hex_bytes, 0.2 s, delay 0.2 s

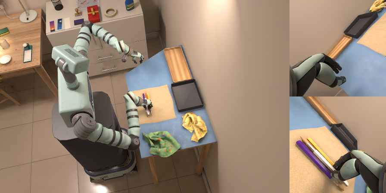R -122 1587 887, 0 100 0, 98 0 17, 7, tips 13 29 105, 18 48 105, 4 48 105. L -176 1482 1201, 0 100 0, -98 0 -19, 19, tips 12 -23 104, 17 -55 106, 3 -55 105. Base. Camera 1616, -7 85 52, 100 9 0

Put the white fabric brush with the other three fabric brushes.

800800800800800800FFF800800800800800800800800800800800800800800800C1C800800800800800800800800800800800800
